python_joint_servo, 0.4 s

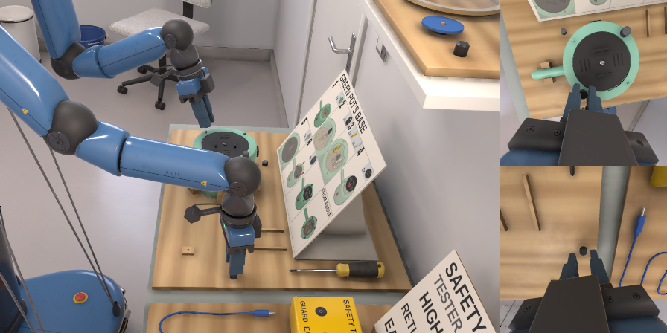R joints 0 35 51 0 -86 -21, 635 -220 56, 1 0 -100, 35 -94 0, 24. L joints -10 3 117 0 -99 1, 501 142 164, 34 -5 -94, -16 -99 0, 15. Torso joints 826. Base. Camera 710 -992 870, -6 81 -59, 99 13 7
right.servo_j([0.008, 0.613, 0.899, 0.002, -1.507, -0.366])
right.gripper.move(0.024)
left.servo_j([-0.176, 0.052, 2.034, -0.007, -1.735, 0.009])
left.gripper.move(0.015)
torso.move(0.826)
base.move(0.000, 0.000, 0.000)

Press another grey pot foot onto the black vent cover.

right.servo_j([0.006, 0.612, 0.902, 0.000, -1.507, -0.365])
left.servo_j([-0.176, 0.047, 2.021, -0.006, -1.716, 0.009])
left.gripper.move(0.000)
